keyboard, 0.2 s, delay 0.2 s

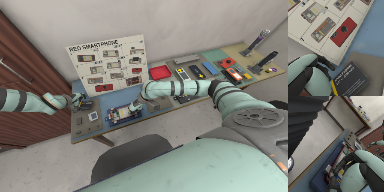R -38 566 239, 1 100 0, -94 1 -33, 2, tips 15 28 90, 16 47 92, 6 38 53. L -350 550 287, 1 100 -1, -4 -1 -100, 41, tips 13 -3 99, 12 -76 100, 6 -37 62. Base. Head -20 54. Camera 585, 2 85 53, 100 -2 0

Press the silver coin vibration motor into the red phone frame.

R> z2 thumb 0 -4 1 index 0 4 2 L> x1
